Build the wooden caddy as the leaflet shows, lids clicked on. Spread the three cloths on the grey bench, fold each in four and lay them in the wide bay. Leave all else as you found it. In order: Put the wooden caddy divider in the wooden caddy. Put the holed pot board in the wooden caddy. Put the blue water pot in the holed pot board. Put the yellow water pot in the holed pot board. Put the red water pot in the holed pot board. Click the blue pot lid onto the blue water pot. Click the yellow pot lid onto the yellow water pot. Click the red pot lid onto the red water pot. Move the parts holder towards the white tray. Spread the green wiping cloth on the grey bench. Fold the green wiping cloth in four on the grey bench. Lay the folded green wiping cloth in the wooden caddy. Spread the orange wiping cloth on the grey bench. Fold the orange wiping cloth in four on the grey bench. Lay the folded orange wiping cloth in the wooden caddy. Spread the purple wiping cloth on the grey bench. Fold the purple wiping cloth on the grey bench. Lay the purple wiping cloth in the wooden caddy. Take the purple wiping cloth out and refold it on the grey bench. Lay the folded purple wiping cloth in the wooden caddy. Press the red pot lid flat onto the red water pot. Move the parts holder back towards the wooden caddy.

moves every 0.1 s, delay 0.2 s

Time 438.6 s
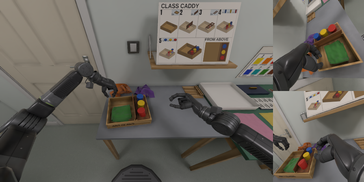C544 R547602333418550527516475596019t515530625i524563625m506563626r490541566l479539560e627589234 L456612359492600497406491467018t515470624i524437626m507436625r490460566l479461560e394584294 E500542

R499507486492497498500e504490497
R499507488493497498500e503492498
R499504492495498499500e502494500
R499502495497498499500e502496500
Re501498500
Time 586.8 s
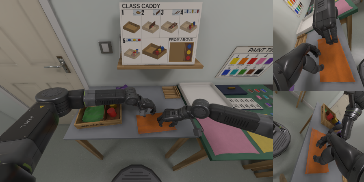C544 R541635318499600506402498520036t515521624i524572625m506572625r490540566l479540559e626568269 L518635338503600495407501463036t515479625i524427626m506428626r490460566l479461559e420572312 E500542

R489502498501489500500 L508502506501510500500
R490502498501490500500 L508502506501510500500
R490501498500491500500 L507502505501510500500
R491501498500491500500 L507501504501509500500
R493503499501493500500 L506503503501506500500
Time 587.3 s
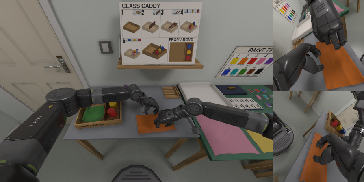C544 R536637318498600508400498500036t515521624i524572625m506572625r490540566l479540559e622570274 L523637341501600496402501480036t515479625i524427626m506428626r490460566l479461559e427574313 E500542

R494505499501496500500 L505504502500504500500
R495507499 L504506500
R495507499 L503507499e506501500
R496507499500500499500 L502507499
R496506499 L502506499
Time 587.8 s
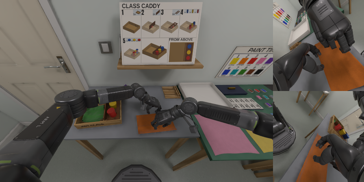C544 R533639318497600508401498490036t515521624i524572625m506572625r490540566l479540559e620572277 L526639343501600496400500491036t515479625i524427626m506428626r490460566l479461559e432577313 E500542

R496506500 L503506498
R496506500 L502506499
R497505499 L502505499
R497504499 L501504499
hold
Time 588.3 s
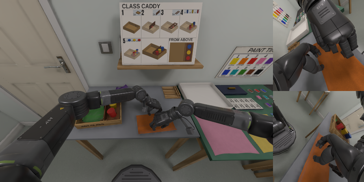C544 R532643318498600508400498490036t515521624i524572625m506572625r490540566l479540559e618574279 L528643343501600496400500491036t515479625i524427626m506428626r490460566l479461559e435578312 E500542

hold
R499499499
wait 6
R499501499 L500501499
R500503499 L499503499501500500500
R500504499500500501500 L499505498
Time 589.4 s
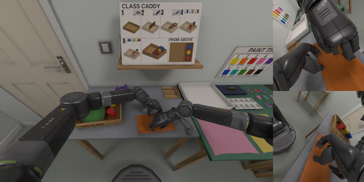C544 R531645318498600508400498490036t515521624i524572625m506572625r490540566l479540559e618575279 L528644343501600496400500490036t515479625i524427626m506428626r490460566l479461559e435579312 E500542

R499504499 L499504498
R499502499
hold
hold
L499499499
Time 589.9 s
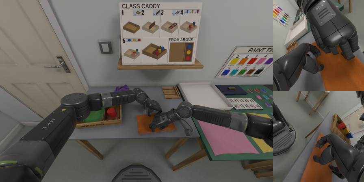C544 R531647318497600508401497490036t515521624i524572625m506572625r490540566l479540559e617576279 L528647342501600497400500490036t515479625i524427626m506428626r490460566l479461559e435580312 E500542

hold
R499501499 L499501499
R499503500 L499503499
R499505500 L499504499
R499505500 L499504499
R499504499 L500504499
R499504499 L500504499
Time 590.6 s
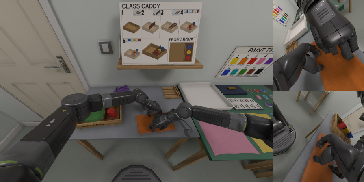C544 R531648318497600508401497490036t515521624i524572625m506572625r490540566l479540559e617577279 L528648342501600497400500490036t515479625i524427626m506428626r490460566l479461559e435581312 E500542

R499504499 L499504499
Lt500499500m500499500
R500503499t500500501i500501500 L499503499
R500502499 L499502499
Lm500498501
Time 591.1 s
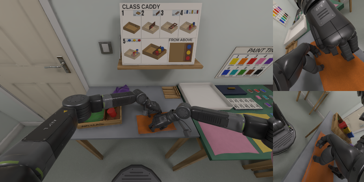C544 R531649319497600508400498490036t515521624i524571625m506572625r490540566l479540559e617577280 L528649343501600497400501490036t515479624i524428626m506429625r490460566l479461559e436582312 E500542

hold
Rt501500500
R499502499 Li499500500
Lt500498500
R499501499 Li499501499
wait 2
Li501499501m499498501
R499502499500500499500
Lt500499499m500497501
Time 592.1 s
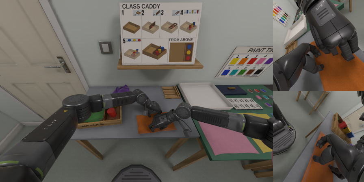C544 R531649319497600508400498490036t515521624i524572625m506572625r490540566l479540559e617577279 L529649343501600497400500490035t515479625i523429625m506428625r490460566l479461559e436582312 E500542

R499502499500500498500 L499502499500500501500
R499502499500500498500
hold
R500502499500500499500 Lt500501501
Li500500499
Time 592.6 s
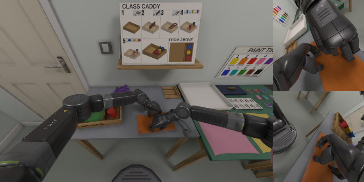C544 R531649319500600509400500490036t515521625i524572625m506572625r490540566l479540559e616577280 L529649343500600497400500490035t515478624i524428626m506428625r490460566l479461559e437582312 E500542

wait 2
Ri500500501 L499502499500500501500
Li500500501
Lt500501500
R500502499 L498502499
hold
Ri500501500
hold
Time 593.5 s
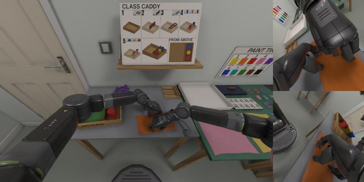C544 R531649319500600509400500490036t515521625i523572625m506572625r490540566l479540559e616577280 L529649343500600497400500490036t515479624i524428626m506428625r490460566l479461559e437581312 E500542

hold
R500502499500500500500 L498503499500500500500i500499499m500497501
Rt499500500
hold
L498502499
Li500500501m500497502
Ri501501500
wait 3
Rt500504500i500497500m500496500 Lt500496500i500505500m500503501
Rt500505500i500496500m500495500 Lt500495500i500506500m500505500
R499503499t500505500i500496500m500495500 Lt500495500i500507500m500506500
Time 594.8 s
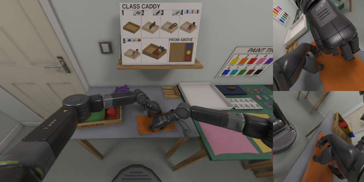C544 R531649319499600509400500491036t515521624i524572625m506572625r490540566l479540559e617577280 L529649343500600497400500490036t515479624i524427626m506428626r490460566l479461559e436582312 E500542

R499502499t500505500i500496500m500495500 L498502499t500495500i500506500m500506500
R500502499t501505500i500496500m500495500 Lt500495500i500507500m500505500
Rt501505500i500496500m500495500 Lt500495500i500507500m500505500
Rt501505500i500496500m500495500 Lt500495500i500507500m500505500
Rt500505500i500495500m500495500 Lt500495500i500507499m500505500
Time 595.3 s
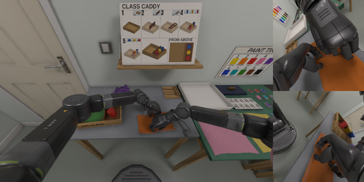C544 R531649319499600509400500491025t514527625i524568625m506565626r490540566l479540559e616577280 L529649343500600497400500490022t515473625i524436626m506435625r490460566l479461559e436582312 E500542

Rt500506500i500495500m500494500 L498503499500500500500t500495500i500507499m500505500
Rt500506500i500495500m500494500 Lt500495499i500506499m500505500
Rt501507499i500495500m500494499 L499502499t500494500i500505500m500505500
Rt501504499i500494500m500493499 L499502499i499505499m500505500
Rt501503499i500494500m500494499 Lt500499500i499506499m500505500
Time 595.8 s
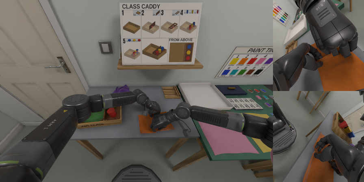C544 R531649319499600509400500491012t514532625i524562626m506557626r490540566l479540559e616577280 L529649343500600497401500490005t515466625i524447625m506444625r490460566l479461559e436582312 E500542

R500502498i500493499m500494499 Lm500506500
Ri500493499m500494499 Lm500506499
Ri499493499m500498499 Lt500490497i499502499m499502498
L497502499t500484496i498504499m499503497r500500498l500499498
Ri500495499 Lt501480494i497506497m499506496r500500497l501500497
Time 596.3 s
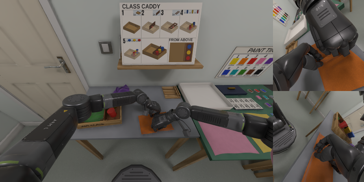C544 R531649319499600509400500491005t514533625i524554626m507551626r490540566l479540559e616577280 L529649343501600497401500490003t516468626i525451625m507450626r490460566l479461559e436582312 E500542

Rt502508498i499498499m499495498r500500499 Lr500500497l501499497
Rt502513496i498497498m499493497r500500497l500500498 Li498507497r500500497l501499498
R500503499t503517495i498495498m499491496 Lr500500497l500500498
R500503499r500500497l501500497 Lr500500497l500500498
Rr500500497 L499502499r500500497l500500498
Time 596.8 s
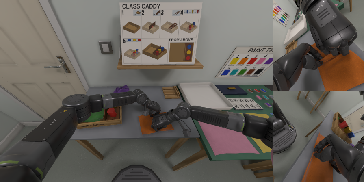C544 R531649319499600509400500491001t513534624i523550625m506551626r490540565l479540558e617577280 L529649343500600497400500490001t516465625i524449625m506449625r490460562l479460556e436582312 E500542

R500502498r500500497l501501498 Lr500499497l500499498
Rr500500497l500500498 Ll500499498
Rr500500497l500500498 Lr500499498l500499498
Rl500500498
Rr500501498l500501498 Lr499499499l500499499
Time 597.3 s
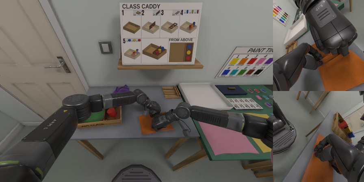C544 R531649319499600509400500491000t513535624i524549625m506550626r490540560l479540554e617577280 L529649343500600497401500490001t516465625i524449625m506449625r490459558l479459553e436582312 E500542

hold
Rr500501498l500501499 Lr499499499
R500503498r499501499l500501499 Lr500499499
hold
Rr500501499
Rr500502499
R500502498
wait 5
R500500498 L499499499
R500496498 L499496499
R500492499 L499492500
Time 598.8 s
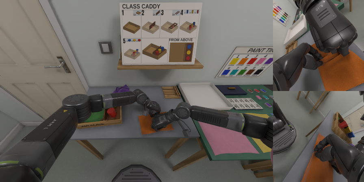C544 R531649319499600509400500491000t513535624i524549625m506550626r490543556l478542551e616577280 L529649343500600497401500490001t516465625i524450625m506449625r490457556l478458551e436582312 E500542

R500488499 L499488500
R499486499 L498485500
R499485498 L498484499
R499485499 L499485499
R499485499 L499486499
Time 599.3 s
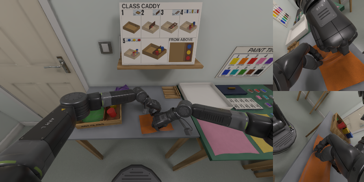C544 R531644318499600509400500490000t513536624i524549625m506550626r490543556l478542551e617575279 L528644342500600497400500490000t516464625i524450625m506449625r490457556l478458551e435579312 E500542

R499486499 L499486500
R499487499 L499486500
R499489499 L499489499
R499492499 L499492499
R499495499 L500495499
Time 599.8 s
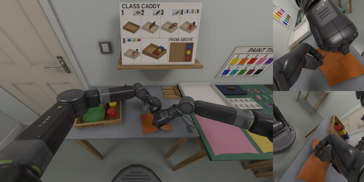C544 R531638318499600509400500490000t513536624i524549625m506550626r490543556l478542551e618573279 L528638343500600497400500490000t516464625i524450625m506449625r490457556l478458551e434576313 E500542

hold
hold
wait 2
R499494499501499500500 L499493499
R499488499502499501500 L498488499
R499483499502499501500 L498483500501499499500
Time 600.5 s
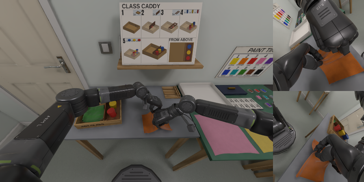C544 R531636318499600509400500490000t513536624i524549625m506550626r490543556l478542551e618572279 L528636343500600497400500490000t516464625i524450625m506449625r490457556l478458551e434575313 E500542

R500482498502499501500 L498482499e496487503
R499479498502499501500 L498478499501499499500
R499477499502499501500 L498477500501499499500
R499475499503499502500 L498475500501499499500
R499474499503499502500e504488497 L498475499501499500500
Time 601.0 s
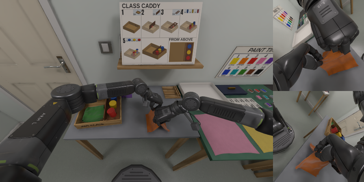C544 R531628318497599512401499489000t513536624i524549625m506550626r490543556l478542551e620569277 L528628343501600498401501489000t516464625i524450625m506449625r490457556l478458551e432570314 E500542

R497474499 L497473500
R496474501 L496473501
R495474502 L495473502
R495474502 L495474502
R495473501 L495473501
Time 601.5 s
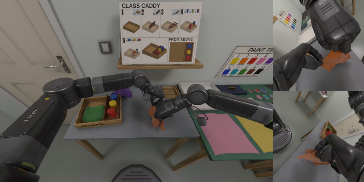C544 R530615318495599515401497487000t513536624i524549625m506550626r490543556l478542551e621564277 L527615343502600500401502488000t516464625i524450625m506449625r490457556l478458551e429563315 E500542

R496474501 L495474501e497485500
R495475501 L495475501e497485500
R496477501 L496477501e498488500
R496479501 L496479501e499490500
R496480501 L496480502
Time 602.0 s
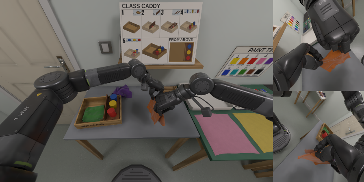C544 R529603320495599515401497487000t513536624i524549625m506550626r490543556l478542551e620560280 L525603344502600500401502488000t516464625i524450625m506449625r490457556l478458551e428556315 E500542

R496482501 L496482501
R497486500 L497486500
R498491499 L498491500
R499496499
L499499499
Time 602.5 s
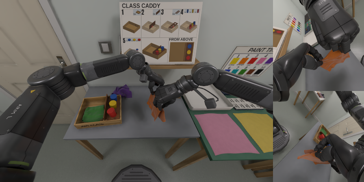C544 R527593320495599515401497487000t513536624i524549625m506550626r490543556l478542551e619556282 L524593345502600500401502488000t516464625i524450625m506449625r490457556l478458551e427552315 E500542

hold
hold
hold
hold
hold
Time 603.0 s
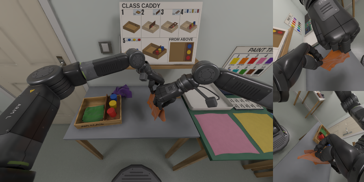C544 R527592321495599515401497487000t513536624i524549625m506550626r490543556l478542551e619556282 L524592345502600500401502488000t516464625i524450625m506449625r490457556l478458551e427551315 E500542

hold
hold
hold
hold
hold
hold
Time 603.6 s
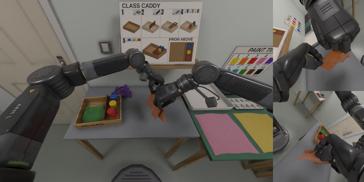C544 R527592320495599515401497487000t513536624i524549625m506550626r490543556l478542551e619556282 L524592345502600500401502488000t516464625i524450625m506449625r490457556l478458551e427551315 E500542

hold
B500507500
B500519500
B500534499
B500546499
B500556500
B500562500
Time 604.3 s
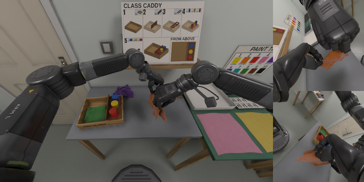C544 R525592321494599515401496487000t513536624i524549625m506550626r490543556l478542551e616556283 L522592345501600500401501488000t516464625i524450625m506449625r490457556l478458551e423551315 E500542

B500562499
B500559499
B500553499
B500542500
L501499499 B500528500
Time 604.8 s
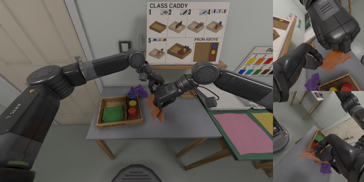C544 R527592320495599515401497487000t513536624i524549625m506550626r490543556l478542551e620556282 L524592345502600500401502488000t516464625i524450625m506449625r490457556l478458551e428551315 E500542

B500514500
hold
hold
hold
hold
